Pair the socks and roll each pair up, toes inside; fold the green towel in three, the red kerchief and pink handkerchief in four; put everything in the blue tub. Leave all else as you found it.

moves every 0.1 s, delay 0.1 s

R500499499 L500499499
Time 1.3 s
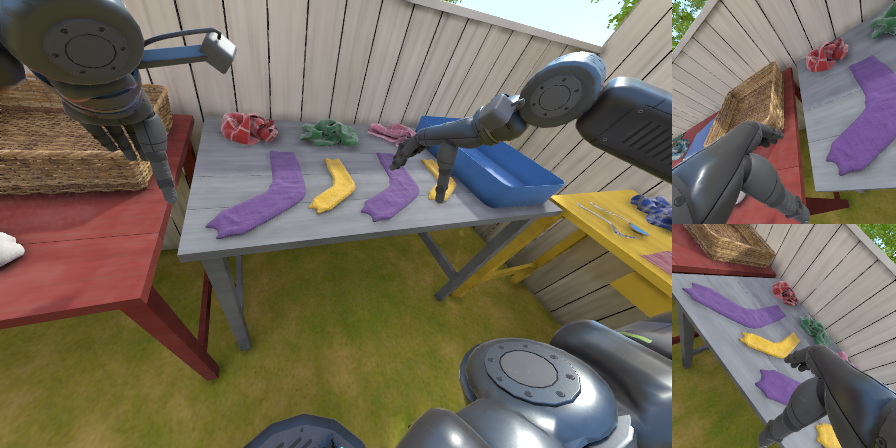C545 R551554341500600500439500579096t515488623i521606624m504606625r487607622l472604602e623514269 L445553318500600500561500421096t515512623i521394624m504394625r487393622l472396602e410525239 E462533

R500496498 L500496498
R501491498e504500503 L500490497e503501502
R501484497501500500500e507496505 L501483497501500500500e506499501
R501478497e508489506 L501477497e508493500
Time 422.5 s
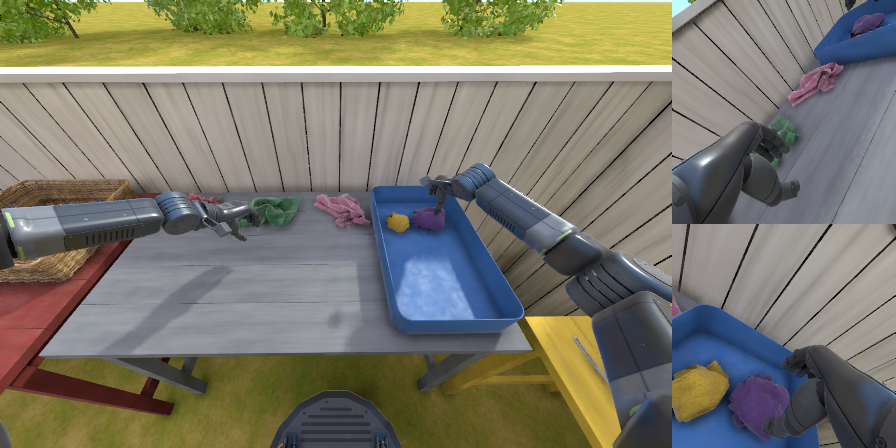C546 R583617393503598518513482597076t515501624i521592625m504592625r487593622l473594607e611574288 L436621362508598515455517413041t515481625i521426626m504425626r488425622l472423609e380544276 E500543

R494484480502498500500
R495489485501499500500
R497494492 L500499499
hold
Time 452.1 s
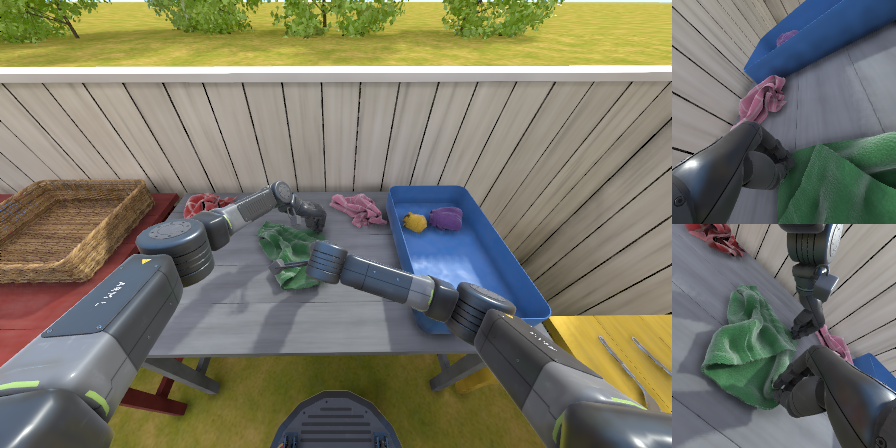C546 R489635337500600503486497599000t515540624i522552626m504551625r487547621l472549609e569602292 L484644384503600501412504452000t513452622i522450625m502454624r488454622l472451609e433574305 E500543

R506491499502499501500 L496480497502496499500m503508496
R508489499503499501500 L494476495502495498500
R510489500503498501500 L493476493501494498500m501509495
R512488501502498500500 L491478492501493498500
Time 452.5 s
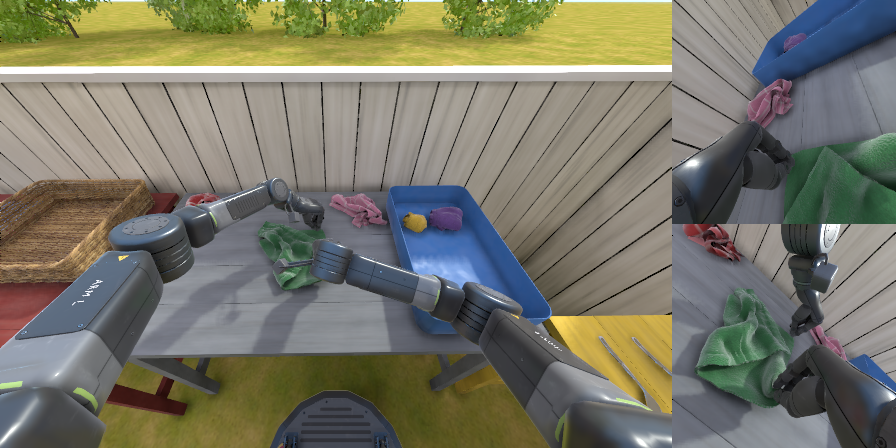C546 R492632337499600506485494599000t515540624i522552626m504551625r487547621l472549609e572602291 L483638383505600504415506448000t516453622i523449626m507453625r488454622l472451609e425570304 E500543

R514488501502498500500 L490479491501493498500t503473485
R513488501502499500500 L489482491501494498500i496519490m497506495r500496500l500498500e477483494
R511490501502499501500 L491486492501496498500t502479489i497515493m497504497l500496500
R507493501 L494490494501497499500t501488493i498510495m497501498
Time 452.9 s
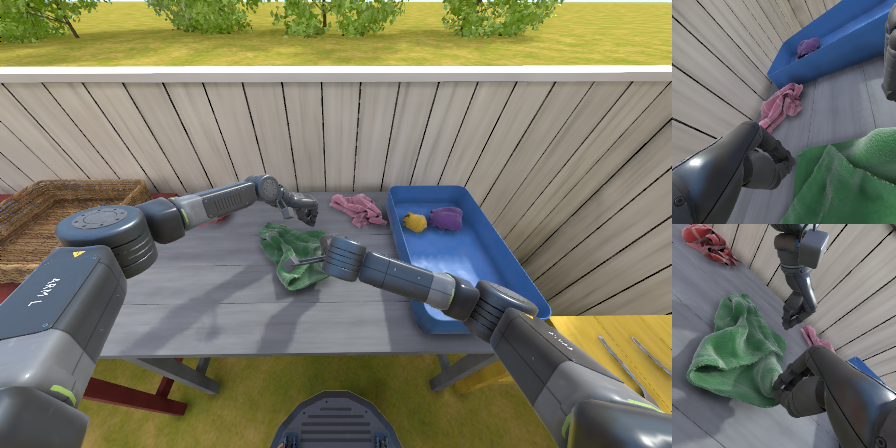C546 R497627338499600509482491598000t515540624i522552626m504551625r487547621l472549609e577600291 L478630380507600506421509440000t516453622i523449626m507453625r488453622l472451609e413563302 E500543

R504497500 Lt500498498i498504498m499500500
Lt499506501i497498501m499498501
Lt500506501
Lt500505501i499501500
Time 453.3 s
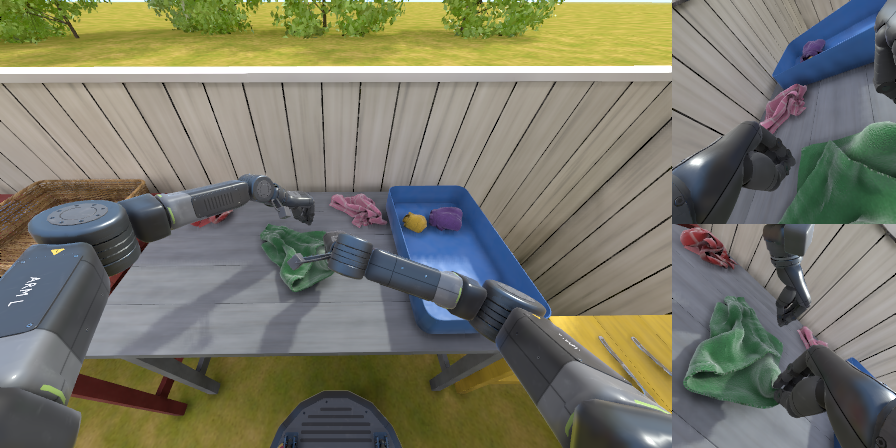C546 R499626339498599510482490598000t515540624i522552626m504551625r487547621l472549609e579600291 L477627379508599507422511438000t514452621i523449626m503452625r488450622l472447609e410561301 E500543

Lt500504501
Li500501500m500498501
R501499498 Lt500503501
hold
hold
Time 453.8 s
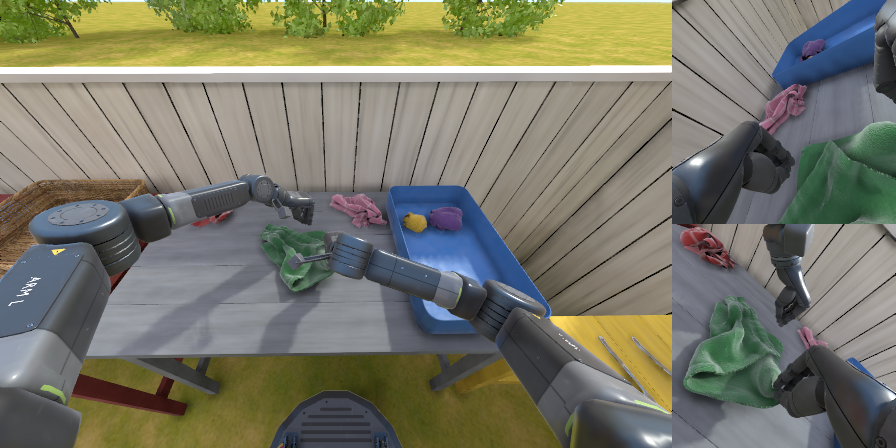C546 R499626339498599510482490598000t515540624i522552626m504551625r487547621l472549609e579600291 L477627379508599507422510438000t514455621i523449626m503451625r488450622l472447609e410561301 E500543

hold
Lt500503500i501499500
Lm499499500
R501497500 L500498499500501500500t500506501i501494502m499496501r499496500l499497501
R502494501 L501498500t500516502i501483503m499489501r499489500l498489502
R503489502501501500500 L501498501499502500500t500525502i502474503m499481501r500478501l499479501
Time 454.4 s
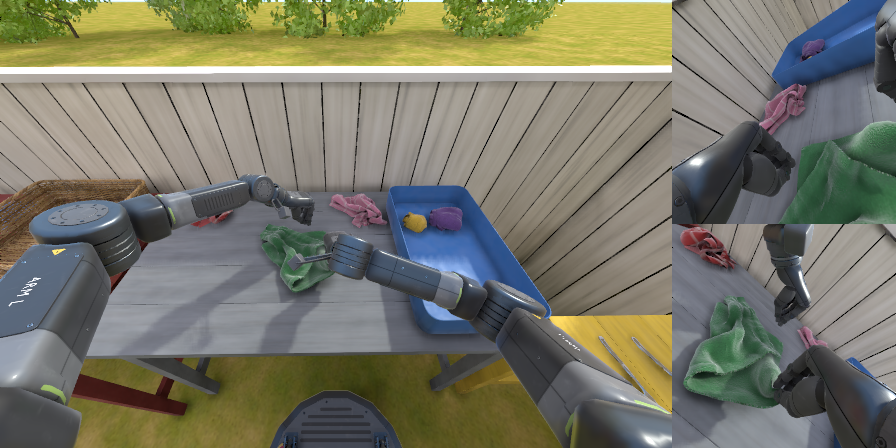C546 R499626339498599510482490598000t515540624i522552626m504551625r487547621l472549609e579600291 L477627379508599507422510438000t512458621i523451625m502449626r488449622l472447609e410561301 E500543

R504485504502502500500 L502498502499504500500t500524501i501476500m500480500r500477500l501479500
R505483506 L502498503500504500500t501515501i500482500m501487499
R505482507502501500500 L501498503500504501500i498491498m501492499l501492499
R505483507502501500500 L501498502500504501500t501501500i498496498m501495499
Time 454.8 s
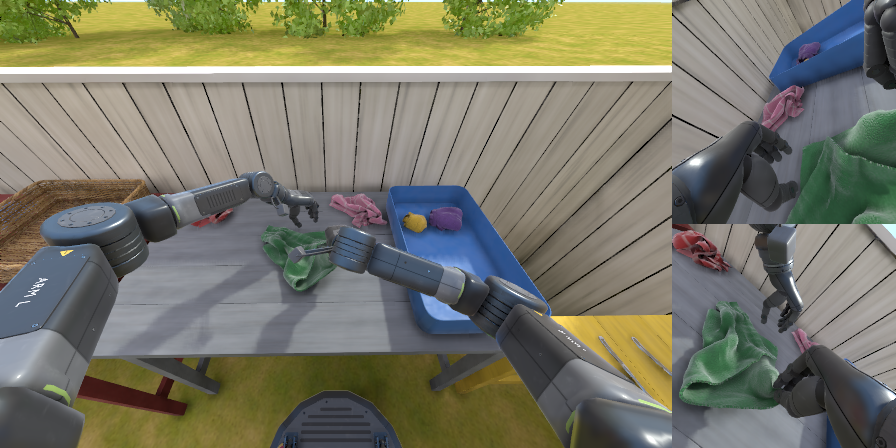C546 R500621341498599512483488598000t515540624i522552626m504551626r487547621l472549609e579598293 L477627380508600506419510442042t513483623i524426628m502428626r487425622l472424610e412563301 E500543

R505483507502502500500e502490507 L502498502500505501500t501499500m501496500
R506484509 L502499502499505501500i499500499m501498500
R506485509501502500500 L502499502499504501500
R506485510501502500500 L503499502500504501500
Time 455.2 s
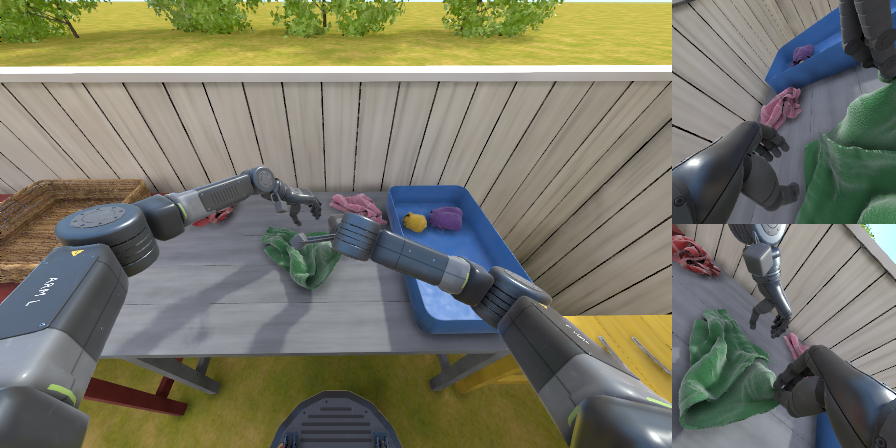C546 R502614344498599514485486598000t515540624i522552626m504551626r487547621l472549609e580594295 L477627381507600504415508447047t514484623i522422626m503423626r487423622l472421609e415564303 E500543

R506486510502502500500 L503499502500504501500t501499501i499501499
R506486511502502500500 L502499501499504501500
R506487512502502500500 L503499501499504501500
R505489510 L502499501500503501500
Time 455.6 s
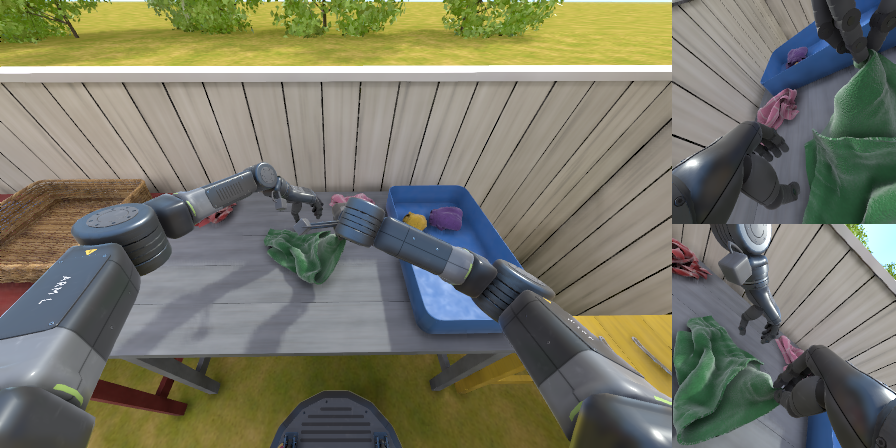C546 R504608349499599516489484598000t515540624i522552626m504551626r487547621l472549609e580591297 L478627382506600503412507452046t515484624i521423626m504423626r487423622l472421609e419565304 E500543

R504492508501501501500 L502500500500502501500
R503494505 L501499500500501501500
hold
hold
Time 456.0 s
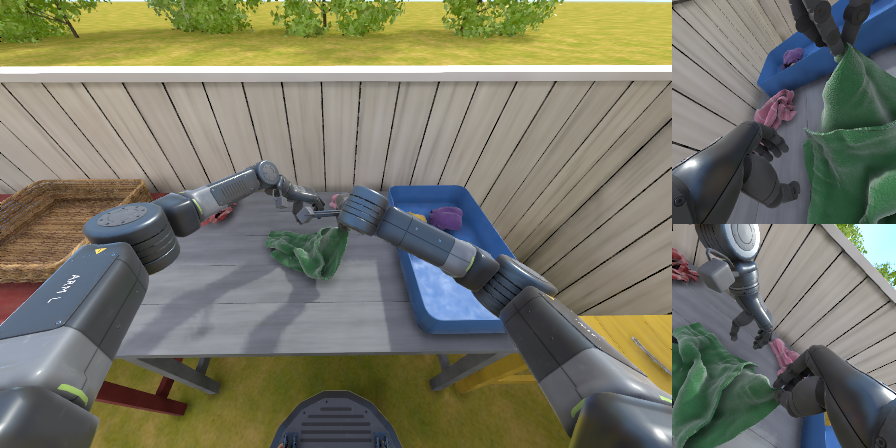C546 R506605353498598517490483598000t515540624i522552626m504551626r487547621l472549609e580589298 L479627383505600502411505455045t515483624i521423625m504423626r487423622l472421609e422565305 E500543

hold
hold
hold
hold
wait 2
